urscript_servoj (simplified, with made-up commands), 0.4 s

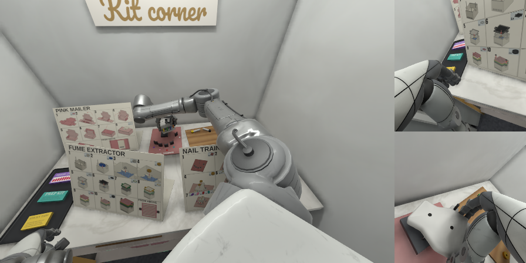R joints 61 57 -70 83 62 -108 145, 666 -476 120, -1 1 -100, -32 -95 -1, 82, tips 11 2 134, 25 100 136, 7 100 135, -11 47 60. L joints 13 9 -34 138 -9 -114 34, 469 134 133, 0 0 -100, -100 0 0, 104, tips 9 10 133, 25 -112 135, 6 -113 135, -11 -113 131. Torso joints 794. Base. Head -53 41. Camera 107 -69 660, 45 -60 -66, -79 -61 0
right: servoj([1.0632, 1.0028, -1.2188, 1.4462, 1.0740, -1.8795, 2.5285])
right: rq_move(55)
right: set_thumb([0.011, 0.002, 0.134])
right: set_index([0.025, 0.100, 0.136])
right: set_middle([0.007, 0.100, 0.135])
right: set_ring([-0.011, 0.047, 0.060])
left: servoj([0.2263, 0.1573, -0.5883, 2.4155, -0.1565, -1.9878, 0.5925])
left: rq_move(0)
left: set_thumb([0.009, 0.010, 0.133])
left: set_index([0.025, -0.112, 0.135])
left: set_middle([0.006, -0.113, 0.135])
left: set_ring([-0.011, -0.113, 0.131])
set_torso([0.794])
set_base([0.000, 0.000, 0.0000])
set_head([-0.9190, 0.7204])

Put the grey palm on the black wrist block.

right: servoj([1.1228, 0.8388, -1.2051, 1.1425, 1.1601, -1.9545, 2.6869])
right: rq_move(91)
right: set_thumb([0.011, 0.044, 0.129])
right: set_index([0.025, 0.078, 0.135])
right: set_middle([0.006, 0.080, 0.132])
right: set_ring([-0.011, 0.046, 0.060])
left: servoj([0.2272, 0.1566, -0.5878, 2.4169, -0.1557, -1.9901, 0.5924])
set_base([0.000, 0.000, 0.0005])
set_head([-0.9168, 0.7211])
